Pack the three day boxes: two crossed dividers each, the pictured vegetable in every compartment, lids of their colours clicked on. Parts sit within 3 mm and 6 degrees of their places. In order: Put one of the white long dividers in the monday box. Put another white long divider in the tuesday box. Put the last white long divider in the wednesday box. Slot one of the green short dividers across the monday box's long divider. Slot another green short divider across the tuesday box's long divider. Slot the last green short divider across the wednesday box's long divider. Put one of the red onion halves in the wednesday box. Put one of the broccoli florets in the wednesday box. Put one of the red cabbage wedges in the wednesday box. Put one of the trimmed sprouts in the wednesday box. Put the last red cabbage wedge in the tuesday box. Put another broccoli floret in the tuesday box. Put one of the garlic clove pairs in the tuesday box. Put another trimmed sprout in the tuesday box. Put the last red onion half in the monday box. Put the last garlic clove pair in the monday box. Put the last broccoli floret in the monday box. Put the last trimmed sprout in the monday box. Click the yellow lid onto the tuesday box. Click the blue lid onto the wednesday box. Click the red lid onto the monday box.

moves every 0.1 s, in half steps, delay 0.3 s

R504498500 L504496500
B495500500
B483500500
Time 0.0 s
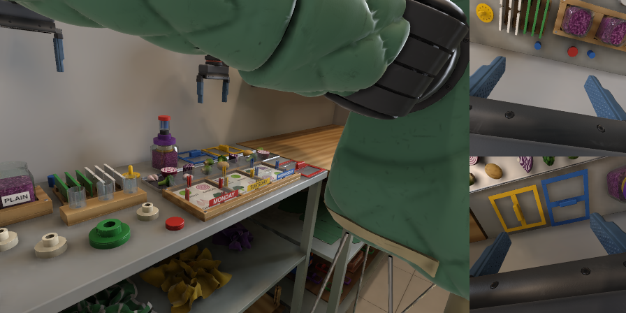C517 R479527506500600500431500427110e596485551 L383505407500600500432500427110e416468286

B468500500
L511488491 B456500500
R510488493 B448501499
B445502498
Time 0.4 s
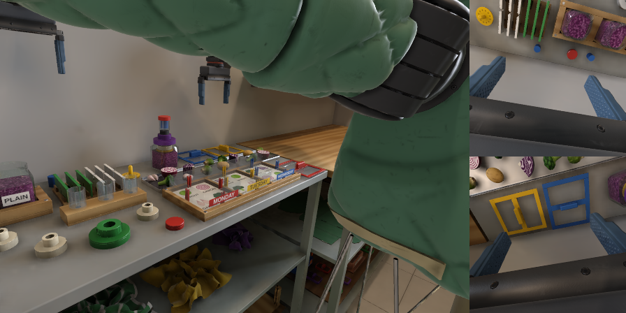C517 R481528504501600500431500427110e599485549 L385506405501600500432500427110e418468283

B449500500
B460499501
B474500501
B490500500
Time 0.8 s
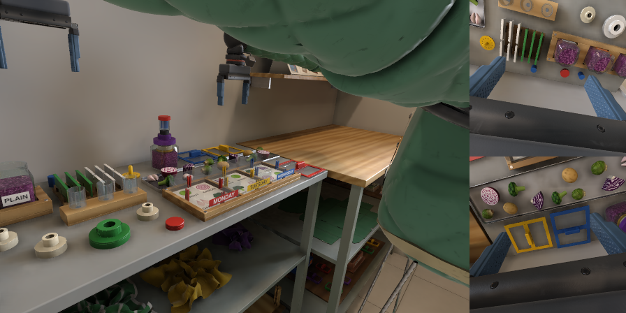C517 R500526487500600500431500427110e615485535 L404504388500600501432500427110e433468268

hold
hold
hold
hold
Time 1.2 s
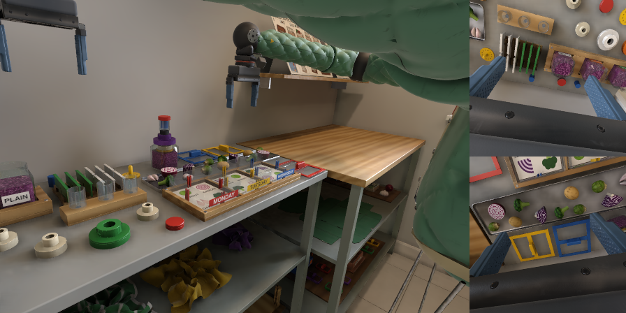C517 R506527481500600500431500427110e622486526 L409505382500600501432500427110e441468262

hold
R505496498
hold
hold
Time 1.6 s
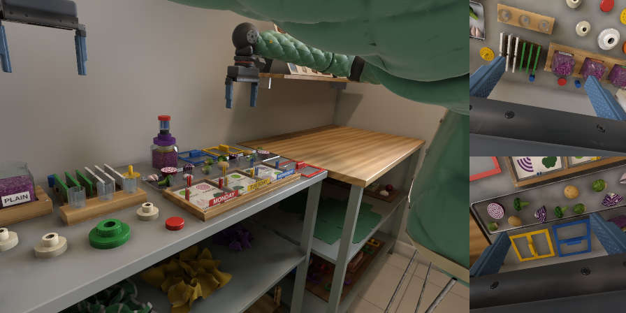C517 R505527481500600500431500427110e623485527 L409505382500600501432500427110e442468261

hold
R522494480 L507512512500500500460
R540488456 L512532527500500500460
R557486436 L518556547500502500460
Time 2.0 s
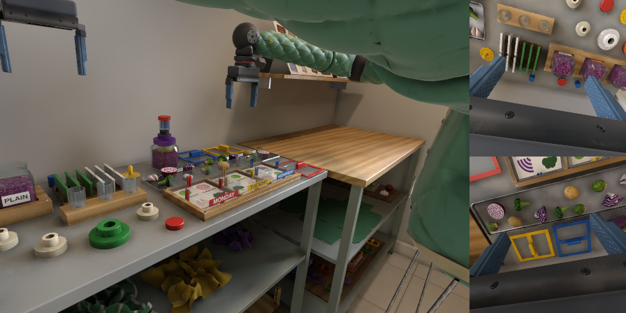C517 R505527481501600500431500427110e623485527 L409506383500600500432500427110e442468261

R568486422 L518570560
R572486416e512494501 L517578563501502502460e479516566
R575484412e509490500 L517580564501502502460e479514572
R575482412e504492500 L517578564500500500469e481516572
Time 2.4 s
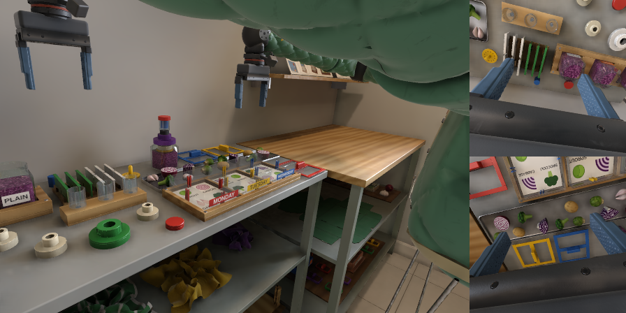C517 R514525471500600500431500427110e626485527 L411515390501600500431500428078e440470266

R577482412e503494501 L519580564500500500500
R575484412e498492501 L519578564501502502500
R575484412e490490498 L519578564
R576484410e483490496 L517580563
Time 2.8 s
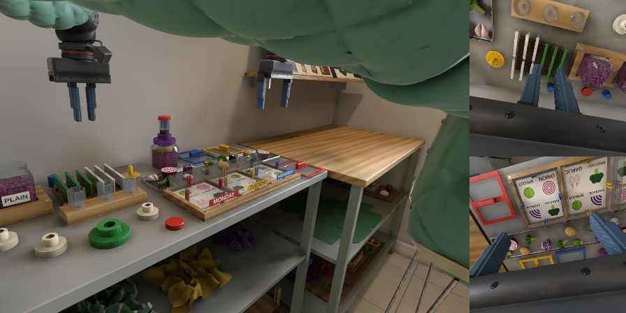C517 R530522452500600501431500427110e629482528 L414533404500600500431500428019e436473278

R572484411e479490498 L517578558500502500500
R566484421e479484496 L514574546
R556488434 L512564532
R543490448 L507544521
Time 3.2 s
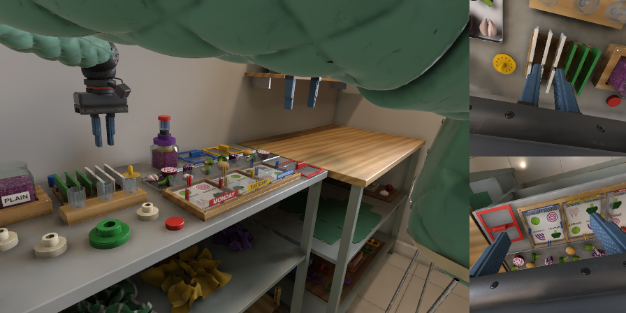C517 R546519433500600501431500427110e628479527 L418551418500600500430500429019e434478292

R529492466 L504528509
R515494485 L503512503
R507496495
hold
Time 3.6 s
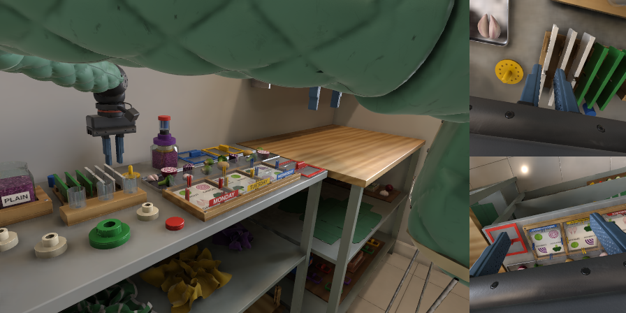C517 R556518421500600501431500427110e623474526 L419564424500600499429500429019e432483301

hold
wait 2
R504498498 L504494498
R505496498 L505492498
hold
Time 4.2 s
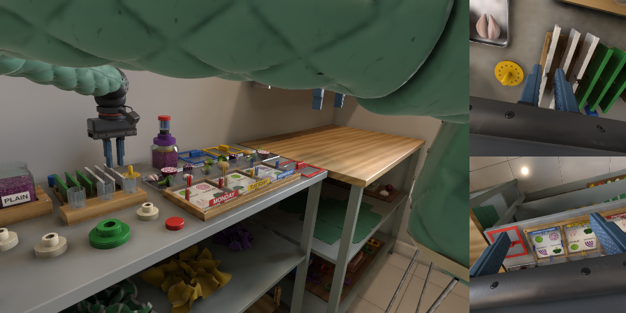C517 R557517419500600500431500427110e622474525 L419566425500600500429500429019e432484301

hold
hold
L501512502
L500528504500502500500
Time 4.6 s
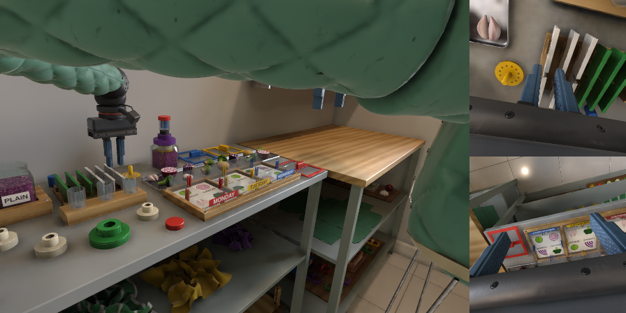C517 R557517419500600500431500427110e622473525 L419565425500600500429500429019e432484301

L501536502
L501532502
L502526499
L503516501e500510515
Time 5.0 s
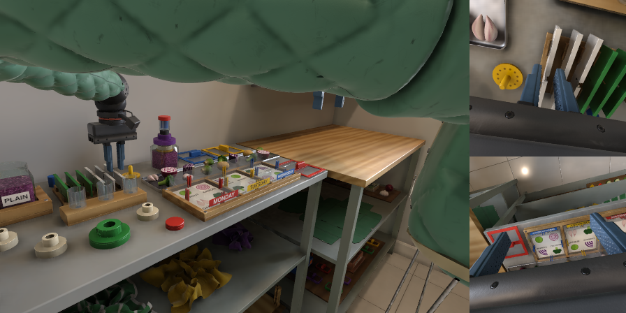C517 R557517419500600500431500427110e622474525 L419569425500600500429500430019e432486302

L502506499e499506513
Le500504515
hold
L504500500
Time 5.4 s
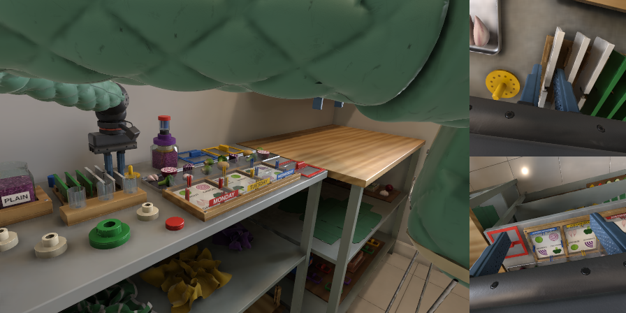C517 R557517419500600500431500427110e622474525 L419575425500600500429500430019e432489303

L503494501
hold
L504496498501500502482
hold
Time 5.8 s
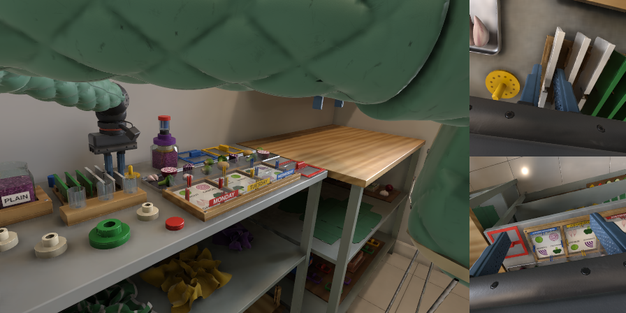C517 R557517419500600500431500427110e622474525 L419575425500600500429500430019e432488303

L503496501500500500500
hold
L503484501
L502460499
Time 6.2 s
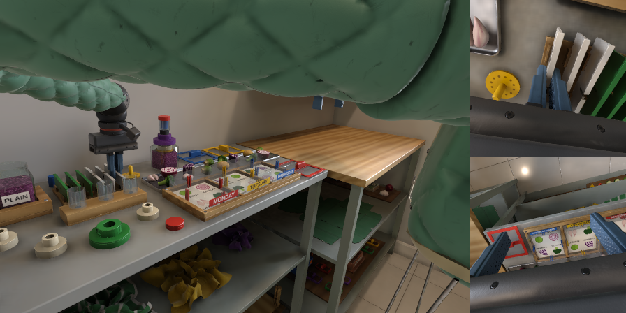C517 R557517419500600500431500427110e622474525 L419575425499600500429500430006e432488302

L509432496
L522412495e502468499
L544416491500498500500
L572444484
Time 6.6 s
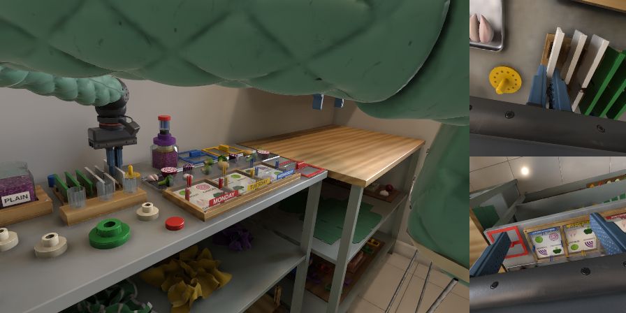C517 R557517419501600500431500427110e622474525 L419570425500600500429500430006e432487302

L591470479
L601488477500498500500e500496496
L601496477e500498500
L605498476
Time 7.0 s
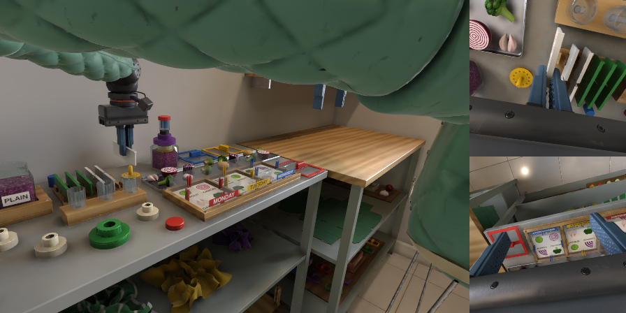C517 R558517419500600500431500427110e622474525 L431556422499600500429500429006e433481298

L605500476499498498500
L603498476e500496509
L603498476
L603498476500498500500
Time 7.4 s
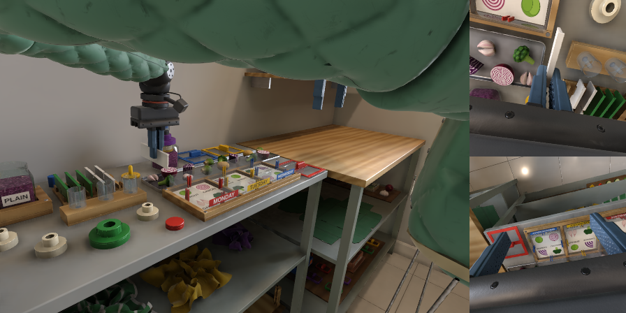C517 R557517419501600500431500427110e622474525 L450555418499600501430500429006e433479294

L593502479
L582508482
L560514487e498506525
L538516492
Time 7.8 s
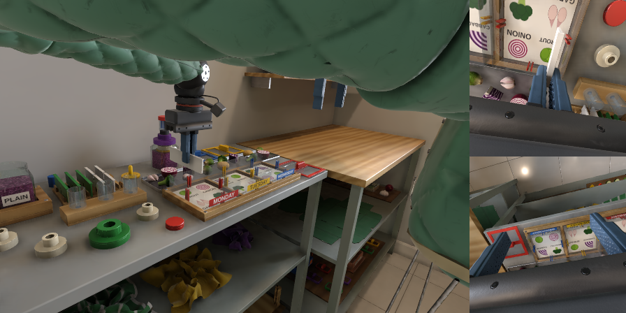C517 R558517419500600500431500427110e622474525 L471555413499600501431500428006e433479295

L518512496
hold
hold
hold
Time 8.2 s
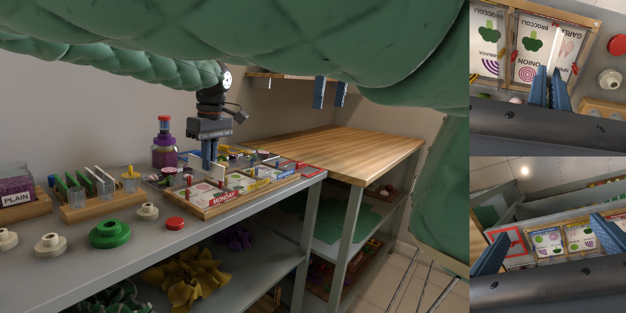C517 R557517419500600500431500427110e621473525 L485559410500600500431500427006e433479298

hold
L503498501
hold
L503498501
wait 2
L504502500
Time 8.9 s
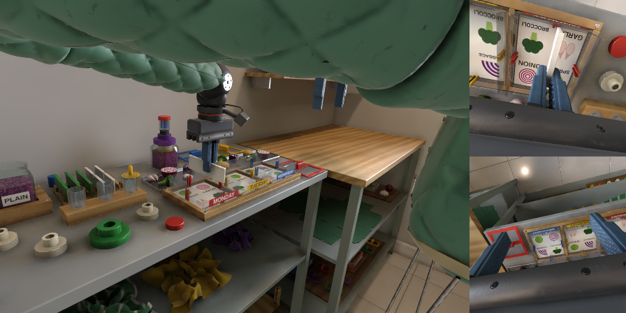C517 R557517419500600500431500427110e622473525 L485560410500600500431500427006e433480298

L504508500
L503520501
L503534501
L502544499
L502548499
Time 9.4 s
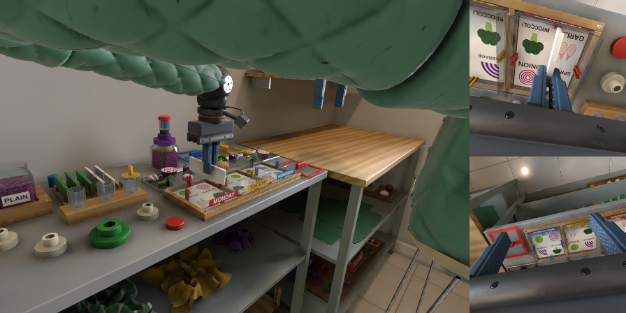C517 R558517419500600500431500427110e622473525 L485561410500600500431500427006e433481298

L502540499
L502524499e500510511
Re505510502
hold
